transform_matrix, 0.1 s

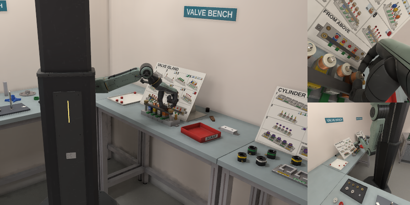R -9 -543 77, -22 -10 -97, 25 -97 4, 9, tips 23 36 128, 24 75 130, 8 54 76, -13 51 68. Base. Camera -1638 -74 666, 93 -21 -31, -22 -98 3
matrix: 0.943 0.248 -0.220 -0.009 0.233 -0.968 -0.095 -0.543 -0.237 0.039 -0.971 0.077; gripper: 0.009; thumb: 0.023 0.036 0.128; index: 0.024 0.075 0.130; middle: 0.008 0.054 0.076; ring: -0.013 0.051 0.068
base: 0.000 0.000 0.000

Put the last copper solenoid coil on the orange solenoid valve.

matrix: 0.943 0.248 -0.220 -0.009 0.232 -0.968 -0.096 -0.543 -0.237 0.039 -0.971 0.076; gripper: 0.010; thumb: 0.023 0.035 0.128; index: 0.024 0.076 0.130; middle: 0.008 0.053 0.076; ring: -0.013 0.050 0.068
